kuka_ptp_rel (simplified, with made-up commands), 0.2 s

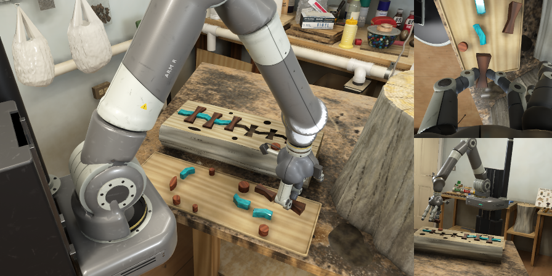R joints 2 25 -6 123 1 34 -43, 515 -55 125, 7 2 -100, 94 32 7, 10, tips 0 -18 175, 30 117 163, 0 15 178, -30 117 164. Torso joints 843. Base. Camera -34 -510 794, 43 70 -57, 85 -52 0

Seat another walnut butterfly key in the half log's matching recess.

PTP_REL {A1 -7.28, A2 -1.18, A3 -2.73, A4 -2.18, A5 -1.24, A6 3.90, A7 12.34}
GRIP(0.0)
SET_thumb({thumb_x 0.0, thumb_y 1.6, thumb_z 0.4})
SET_index({index_x 0.0, index_y -4.7, index_z 3.2})
SET_ring({ring_x 0.0, ring_y -5.0, ring_z 3.5})
